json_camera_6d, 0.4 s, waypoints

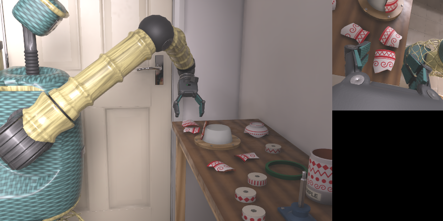R 99 11 1556, 5 94 -35, -99 2 -11, 91. Camera 459, 0 -97 -25
{"arm": {"position": [0.099, 0.011, 1.556], "rotation": [0.092, -0.353, -0.931, -0.994, 0.018, -0.105], "gripper": 0.091}}

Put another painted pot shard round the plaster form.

{"arm": {"position": [0.100, 0.038, 1.564], "rotation": [0.087, -0.358, -0.930, -0.994, 0.028, -0.103], "gripper": 0.080}}
